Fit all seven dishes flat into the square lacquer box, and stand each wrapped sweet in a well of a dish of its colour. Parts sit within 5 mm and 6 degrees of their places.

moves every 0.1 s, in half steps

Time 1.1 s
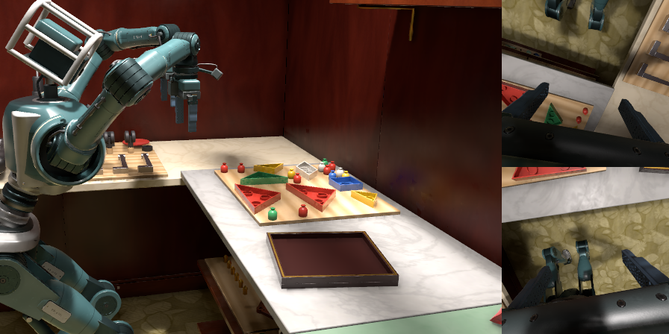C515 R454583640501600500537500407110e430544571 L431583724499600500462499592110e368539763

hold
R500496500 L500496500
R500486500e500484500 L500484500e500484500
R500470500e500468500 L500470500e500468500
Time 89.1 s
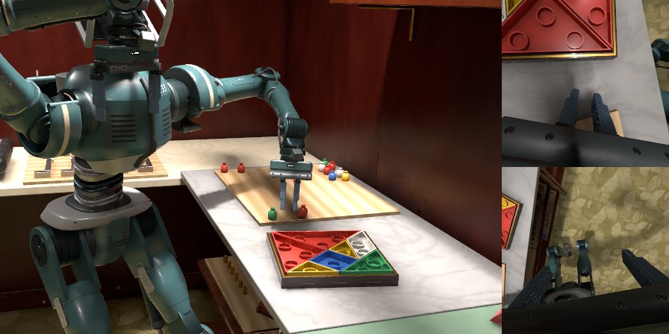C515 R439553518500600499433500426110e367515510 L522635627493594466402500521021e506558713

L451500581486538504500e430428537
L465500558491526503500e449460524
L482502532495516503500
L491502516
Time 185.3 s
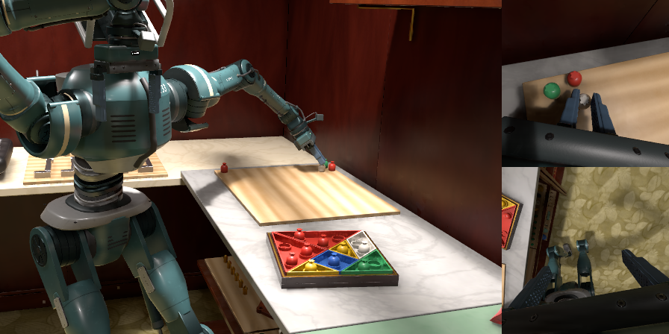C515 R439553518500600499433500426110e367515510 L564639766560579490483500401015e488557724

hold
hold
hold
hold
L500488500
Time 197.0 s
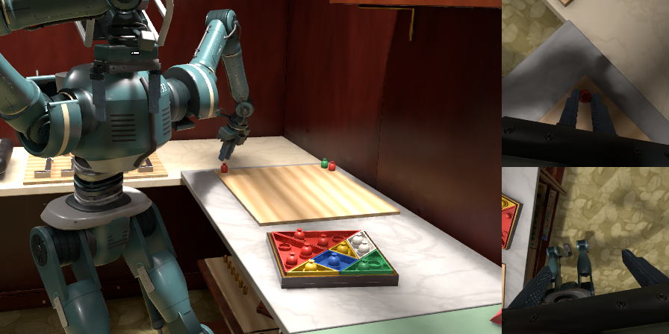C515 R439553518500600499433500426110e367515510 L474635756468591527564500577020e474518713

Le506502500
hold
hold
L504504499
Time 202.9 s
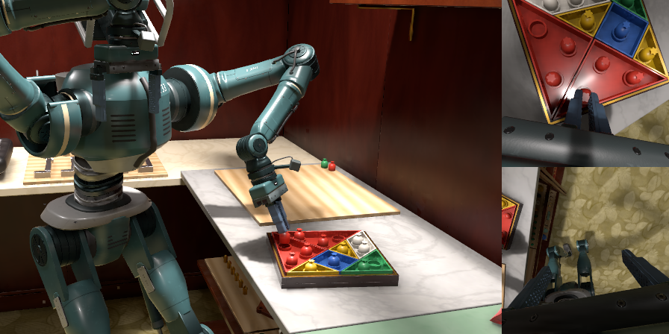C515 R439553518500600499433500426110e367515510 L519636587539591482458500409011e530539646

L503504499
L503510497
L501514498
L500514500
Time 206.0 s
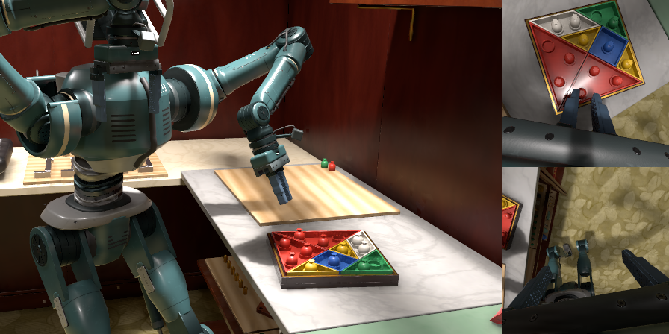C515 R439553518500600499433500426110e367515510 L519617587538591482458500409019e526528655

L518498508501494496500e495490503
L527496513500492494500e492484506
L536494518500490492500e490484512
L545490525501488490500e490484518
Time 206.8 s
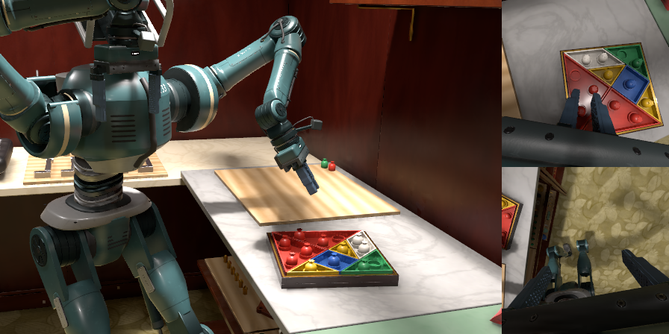C515 R439553518500600499433500426110e367515510 L539612599553584492477505403019e521522662

L577474562498476485500e477474535
L578472571499474483500e473476538
L579468582499470483500e471476539
L580464592497468482500e469478545
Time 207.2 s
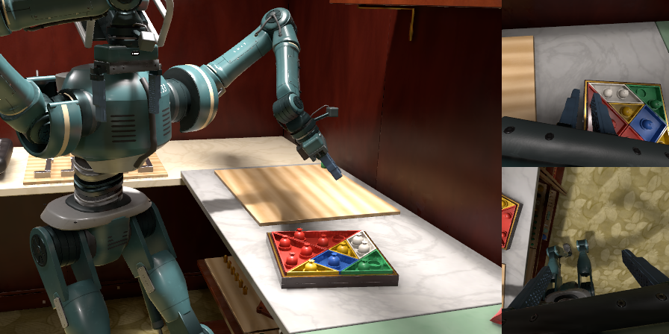C515 R439553518500600499433500426110e367515510 L556606615563577502497505400019e515517671

L581460603497468482500e466480548
L579458615497466482500e463484551
L579454628497464482500e462490555
L580450645498462485500e459496563
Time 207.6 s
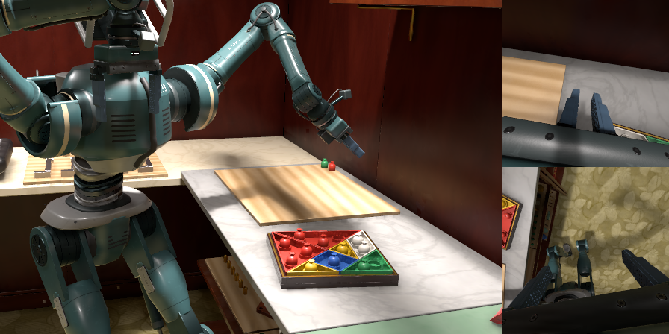C515 R439553518500600499433500426110e367515510 L573597640570569517523501403019e508514683

L578446659500460487500
L571446673500460492500
L559452684499460496500e459520569
L545462690497462501500e462530568
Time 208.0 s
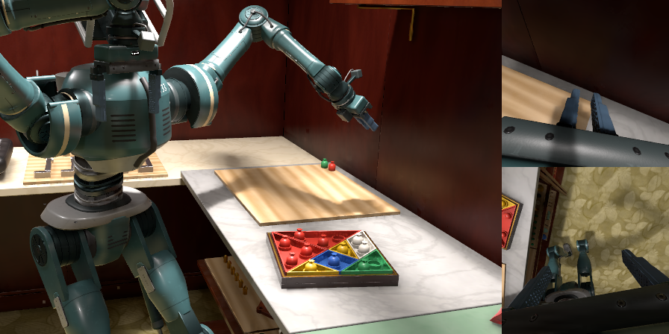C515 R439553518500600499433500426110e367515510 L587586677566566536549499413019e498516697

L530478690496466505500e466538563
L515492685493470508500e469542557
L501508676493472510500e474546555
L490522665490476512500e481550548
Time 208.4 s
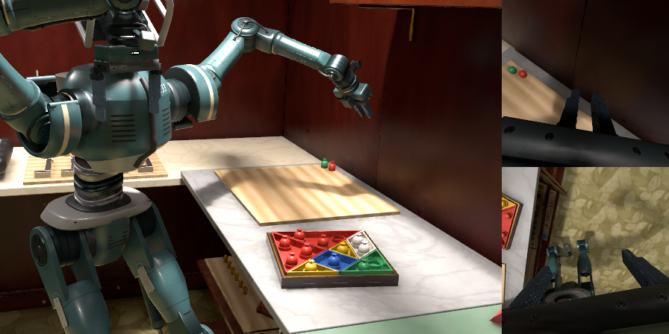C515 R439553518500600499433500426110e367515510 L589586716552572545567498426019e491525710

L481536653489480513500e482552543
L474544636489484513500e487552536
L470552623489486513500e490552531
L469556606488490513500e494550525
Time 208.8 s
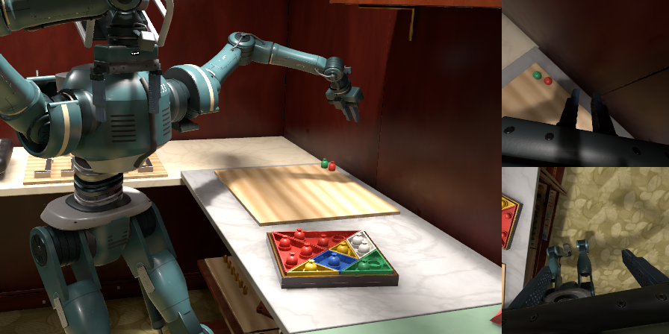C515 R439553518500600499433500426110e367515510 L584596744539581544575499434019e488536718

L471558592488492511500e498548520
L472556577491494510500e499546516
L473554565491498510500e503540511
L476550555491500510500e504538508
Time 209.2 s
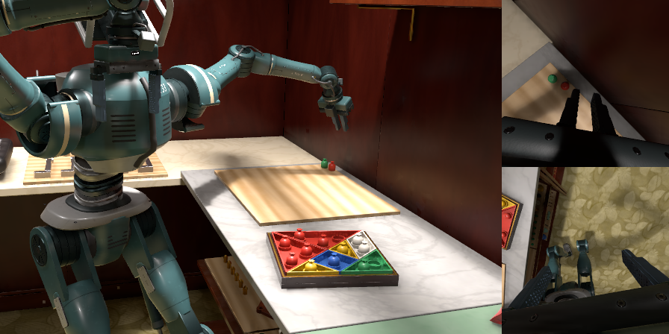C515 R439553518500600499433500426110e367515510 L577608760532587538577499437019e488546722

L479544548494500506500e502534507
L482540536494500505500e505530506
L484532531496500505500e506522502
L486528523496500505500e506518500
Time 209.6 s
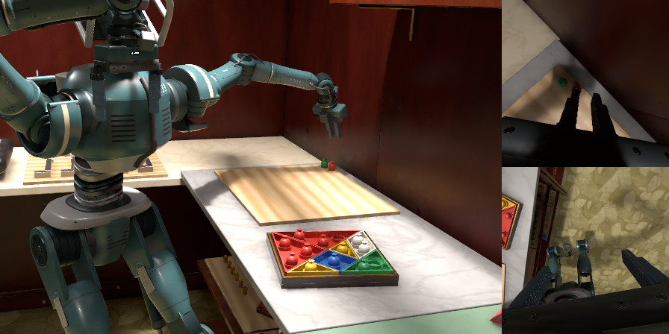C515 R439553518500600499433500426110e367515510 L574616768528590534577500436019e489552723

L490522518e504516501
L494516513497500501500e502514501
L495510509499502502500
L496506505
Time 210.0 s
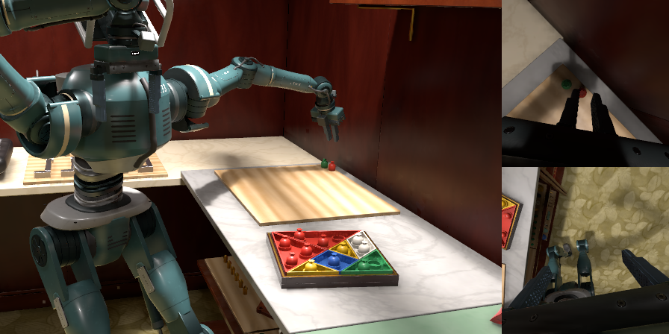C515 R439553518500600499433500426110e367515510 L572619770527590533577500436019e490555723

hold
hold
L500502500
L500508500
L500518500498500499500
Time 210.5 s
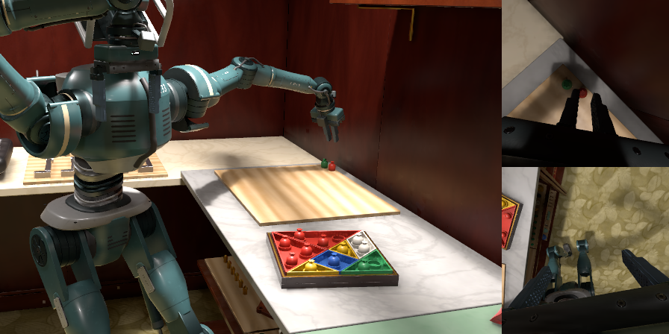C515 R439553518500600499433500426110e367515510 L572620770527590533577500436019e490555723

L501534498
L503548499
L502556501
L500554500
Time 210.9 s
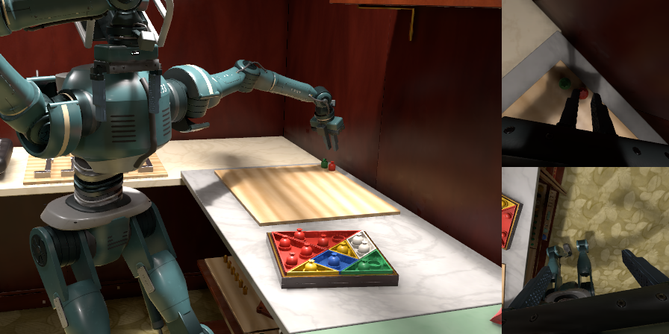C515 R439553518500600499433500426110e367515510 L572629770527591532577500436019e492558722

L500540500
L500524500
L500510500
hold
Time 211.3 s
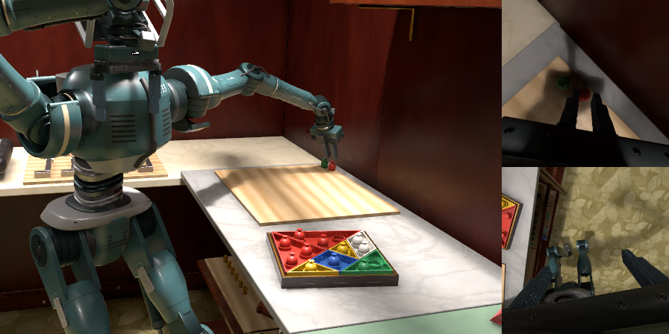C515 R439553518500600499433500426110e367515510 L572635770527591532577499436019e494560721

hold
L500506500
L501512503502498501500
L501518503
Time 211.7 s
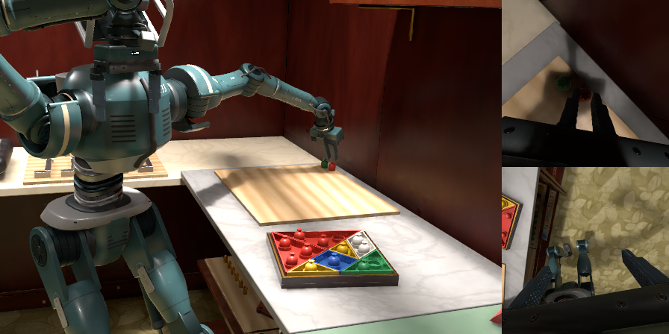C515 R439553518500600499433500426110e367515510 L572637771527591533577500436019e495560721

L502518501
L500516500
L500512500
hold
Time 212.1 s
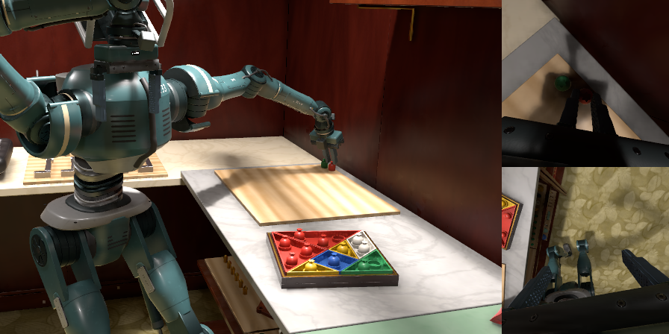C515 R439553518500600499433500426110e367515510 L572640771527590533577500436019e496562720

hold
hold
L500500500499500502481
hold
hold
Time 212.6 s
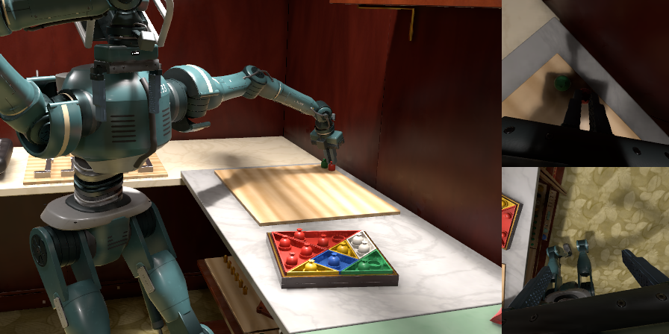C515 R439553518500600499433500426110e367515510 L572640771526591533577501436012e497562720

hold
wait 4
L500490500
L500476500
L498456499
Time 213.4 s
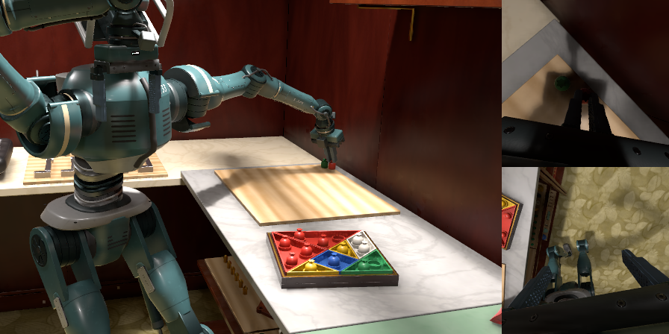C515 R439553518500600499433500426110e367515510 L573638771526591533577501436012e496561720

L499446497e476484511
L497452489500502500500
L496468472
L493484441500502500500
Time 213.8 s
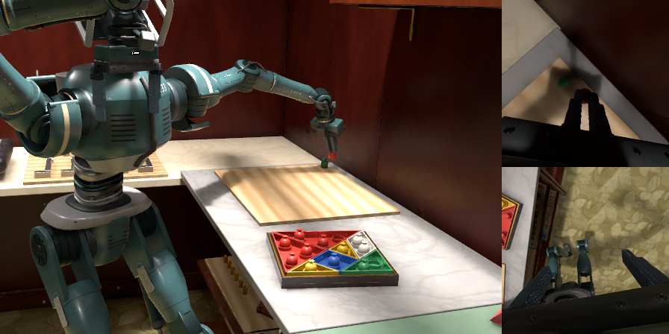C515 R439553518500600499433500426110e367515510 L572628768527591533577501436012e491557723

L491494415500504500500
L489500389498506499500e470468507
L486500372498506499500e475472505
L483500362499506502500e485480502
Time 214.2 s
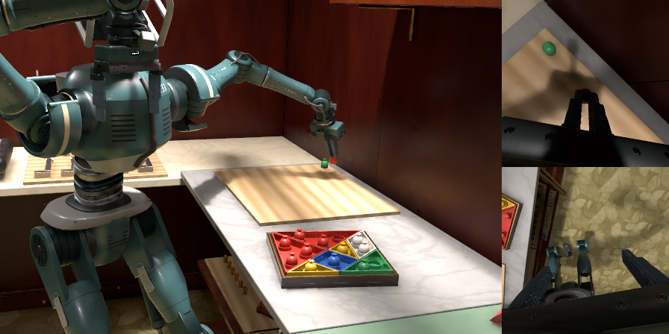C515 R439553518500600499433499426110e367515510 L570627745529590532574500433012e485550724

L483500362499506502500e496488499
L485502361497506501500e508496496
L485502361497506501500e519502493
L483502360499506502500e528510490
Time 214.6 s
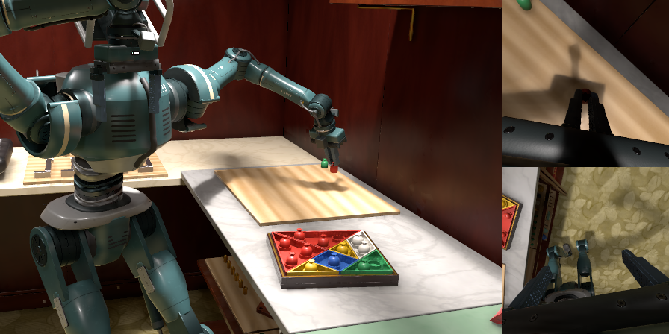C515 R439553518500600499433500426110e367515510 L567627716530591530571500430012e485548723

L483500360500506500500e538518487
L483500360500506500500
L485500361499506502500
L485502361499506502500
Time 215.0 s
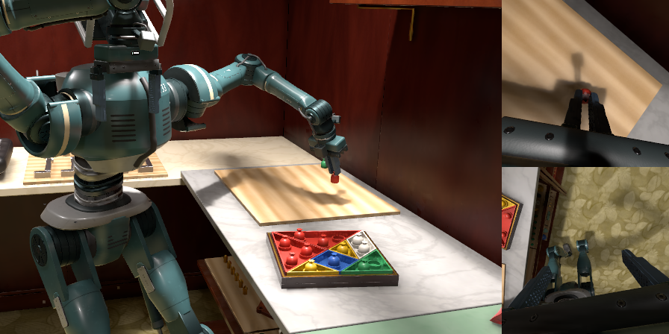C515 R439553518500600499433500426110e367515510 L563627686531591529568500427012e495553720

L485500361499506502500
L485500361500506500500
L484500363500506500500
L483500360500506500500
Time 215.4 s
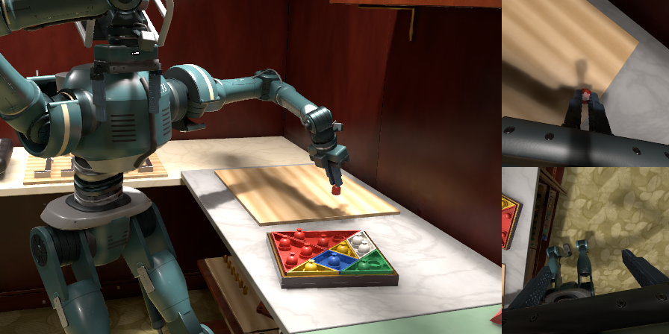C515 R439553518500600499433500426110e367515510 L560627657532591528565500424012e511565709

L483500360500508500500
L485500361500508500500e566556397
L486498364500506500500e558546388
L484498365498506499500e548540381
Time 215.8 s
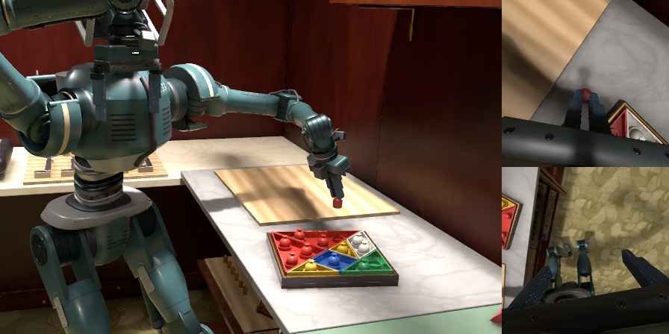C515 R439553518500600499433499426110e367515510 L557627627533591526561500421012e526577687

L485500374500506500500e536532386
L487504393500506500500
L489510415e515510419
L493522448498502499500e508500454
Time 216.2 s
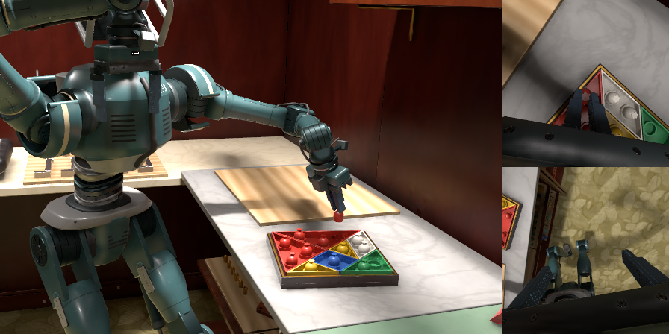C515 R439553518500600499433500426110e367515510 L554628604534591525558501419012e532582665

L498534474e502502480
L500534492
L501524498
L498512499
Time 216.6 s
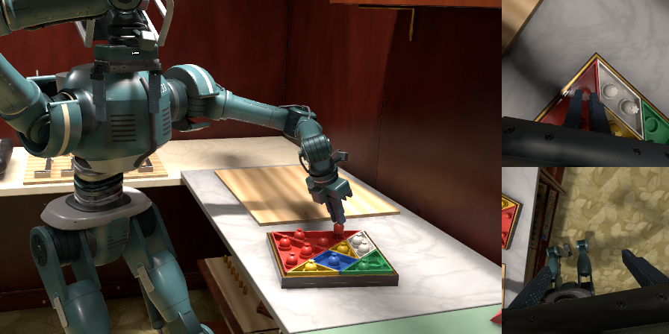C515 R439553518500600499433500426110e367515510 L554634601534591524558500419012e532583662

hold
L500500500
hold
L502502501
L503508503
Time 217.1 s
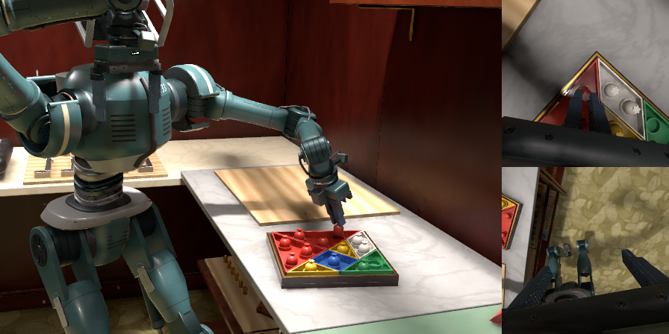C515 R439553518500600499433500426110e367515510 L554635601534591524558500419012e532583662

L505514506
L505516506
L501514503
L500514500
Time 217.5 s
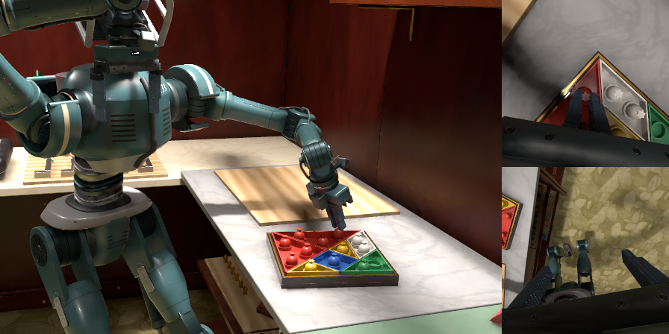C515 R439553518500600499433500426110e367515510 L555638602534591524558500419012e531584663

L500514500
hold
L500504500
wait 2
L500504500500500500510
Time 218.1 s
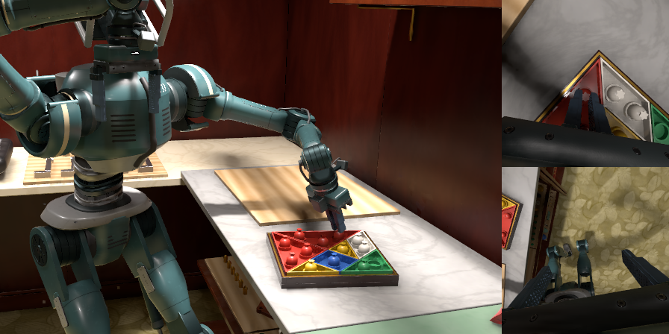C515 R439553518500600499433500426110e367515510 L555639602535591524558500419012e531585663

L500504500500500500508
hold
hold
hold
hold
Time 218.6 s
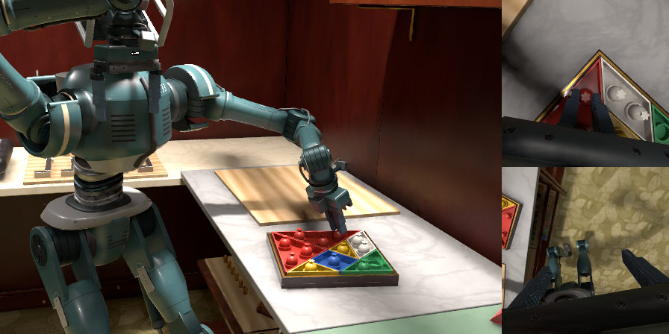C515 R439553518500600499433500426110e367515510 L555640602535591524558500419020e531585663

L501490498
L500478500
L501472511
L502472528
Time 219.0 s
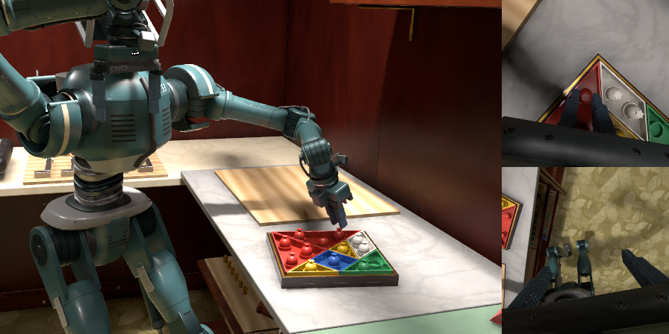C515 R439553518500600499433500426110e367515510 L555636603535591524558500419020e532584664

L503482551
L506494575
L507502603
L508502622
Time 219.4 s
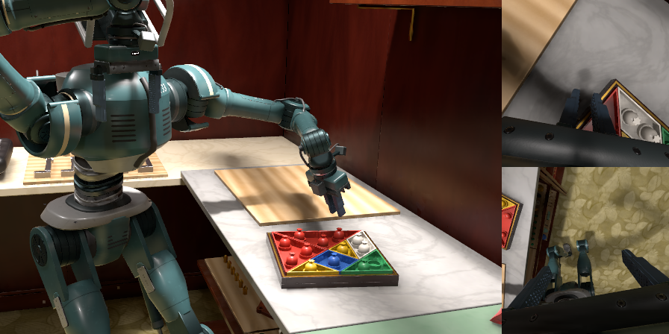C515 R439553518500600499433500426110e367515510 L556634621535591524558500418020e529580679

L509500633
L510500635
L512500636
L509500637
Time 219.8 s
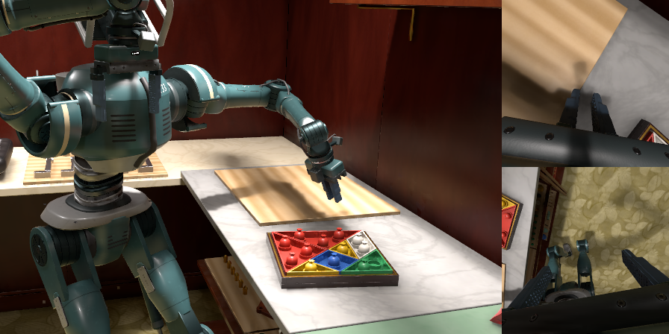C515 R439553518500600499433500426110e367515510 L558634650535591524558500418020e516570703

L508500635
L509500637e417442570
L510502635e420446554
L510500633e424448543
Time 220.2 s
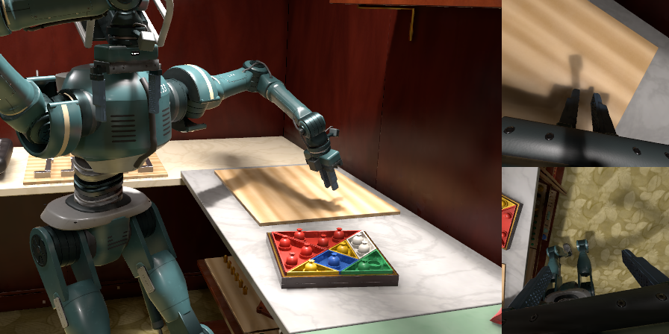C515 R439553518500600499433500426110e367515510 L560634679534591524558500418020e499557718

L511500638e428452534
L510500635e438460524
L510500635e446470519
L510500635e453478515
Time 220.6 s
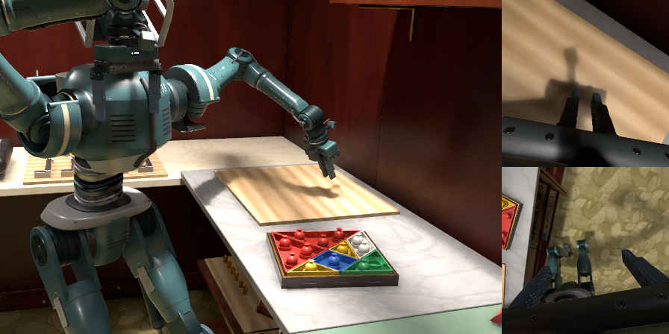C515 R439553518500600499433500426110e367515510 L562634707534591524558500418020e486548723

L510500635
L509500637501500498500
L510500635
L509500637e489516507
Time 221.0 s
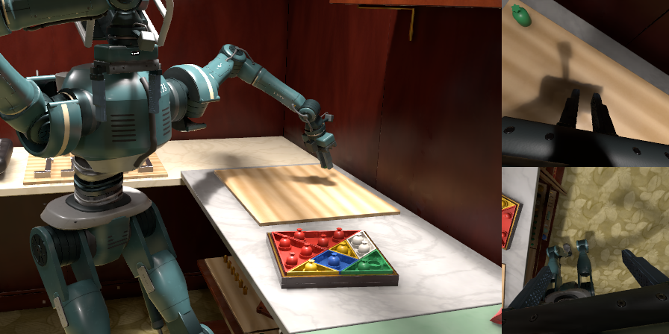C515 R439553518500600499433500426110e367515510 L564634737534591524558500419020e480546725

L510500635e498530508
L510500633e505540506
L510500629e514548502
L508500622
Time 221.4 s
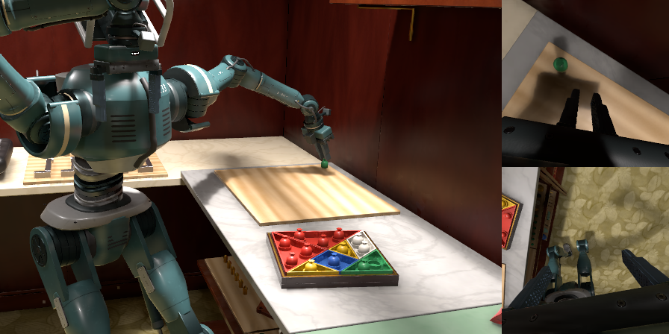C515 R439553518500600499433500426110e367515510 L565634765534591524558499419020e481555726

L509500599
L506502573
L505506544
L504508522
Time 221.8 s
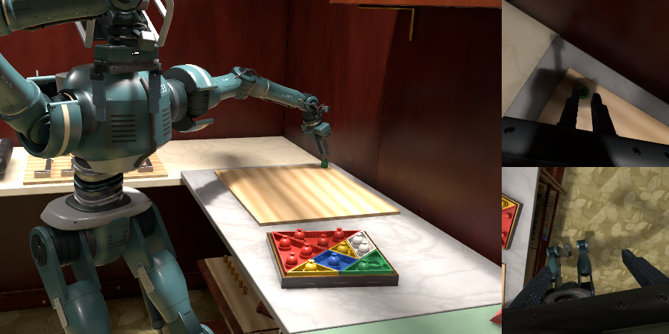C515 R439553518500600499433500426110e367515510 L566635779534591524558500418020e488563724

hold
hold
hold
L502508501503500499500
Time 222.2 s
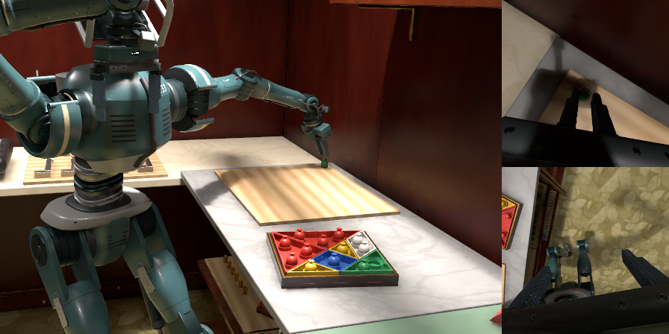C515 R439553518500600499433500426110e367515510 L566635779534591524558500418020e489564724

L504518501
L504522499
L504520499
L501514498
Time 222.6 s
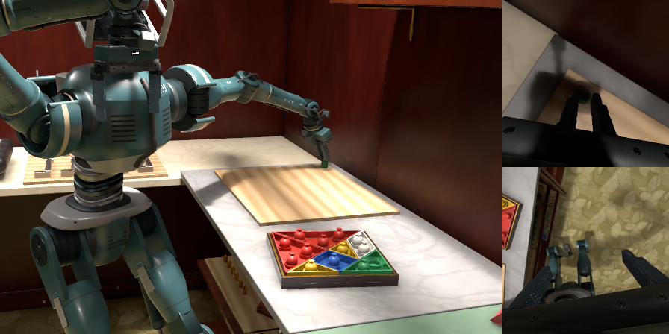C515 R439553518500600499433500426110e367515510 L567640779535590525558500418020e491566723

L500510500
hold
L500502500
hold
hold
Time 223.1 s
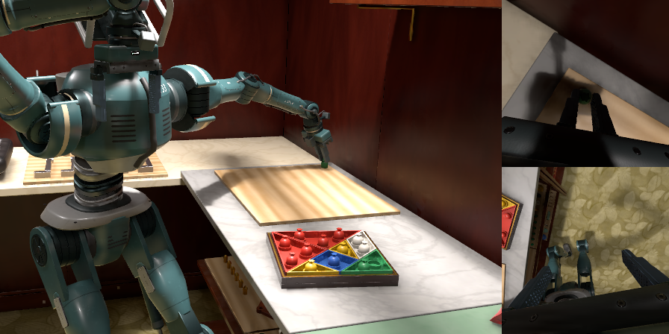C515 R439553518500600499433500426110e367515510 L567641779535590525558500418020e491567723

L500498500
L500498500500500500481
L500498500
hold
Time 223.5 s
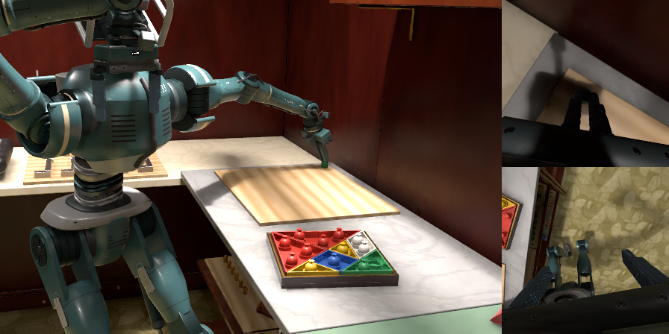C515 R439553518500600499433500426110e367515510 L567640779535590525558500418012e491567723

hold
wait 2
L500490500
L500476500
L498456499
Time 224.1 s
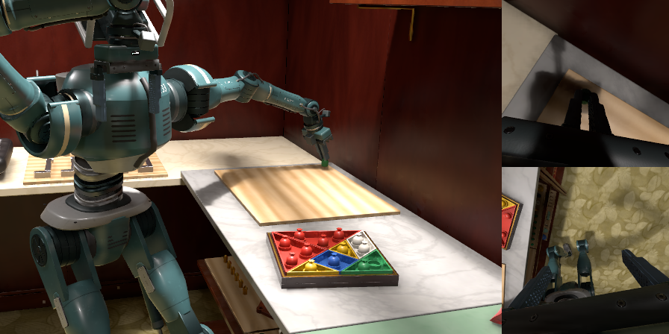C515 R439553518500600499433500426110e367515510 L567638779535590525558500418012e490565723

L499444497
L500450487
L501468471
L501484444e467470511
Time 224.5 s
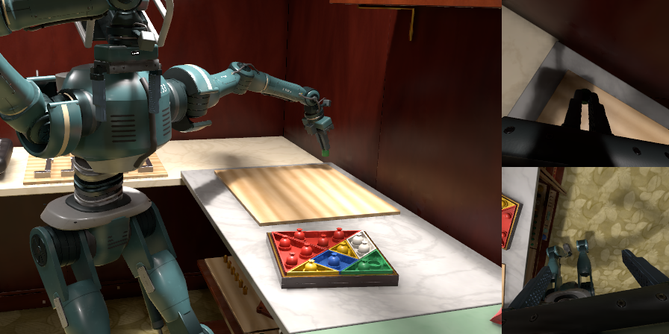C515 R439553518500600499433500426110e367515510 L567628776535590525558501418012e486559725

L501494418e468464509
L501498389
L501502370
L500502360e492458493
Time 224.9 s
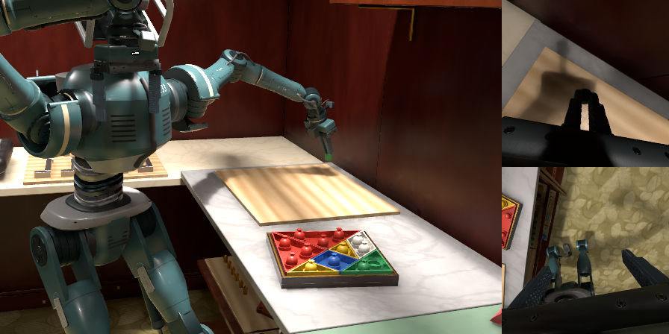C515 R439553518500600499433499426110e367515510 L567627754535590526558501418012e481549725

L500502360e500474494
L500500360497500501500
L500500360
L501502358
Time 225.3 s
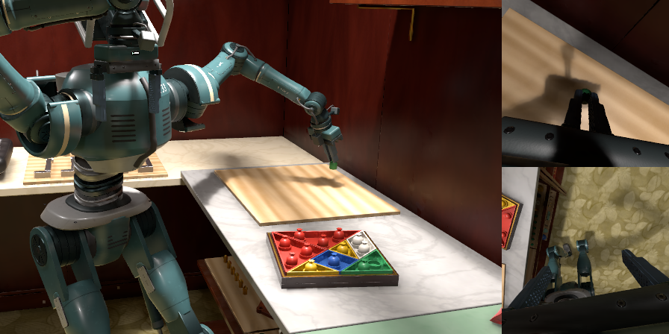C515 R439553518500600499433499426110e367515510 L568627725535590525558501418012e482544724

L501502358
L500502360
L502500362
L502500362
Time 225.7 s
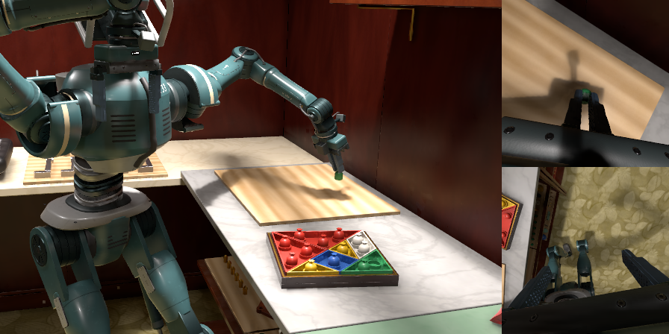C515 R439553518500600499433500426110e367515510 L568627695535590525558500418012e492548720

L500500360499500502500
L500500361
L502500362
L502500360
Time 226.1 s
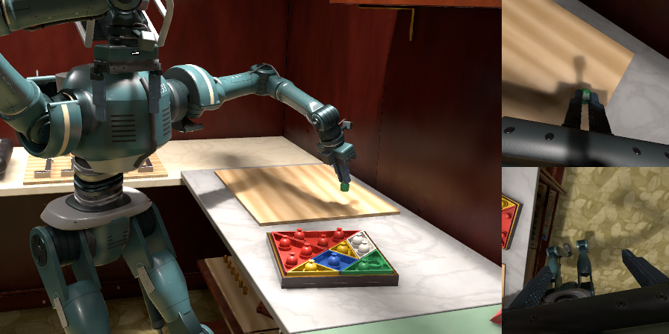C515 R439553518500600499433500426110e367515510 L568627665535590525558500418012e508561712

L502500360
L500500360e572570403
L502500362
L502498362500502500500
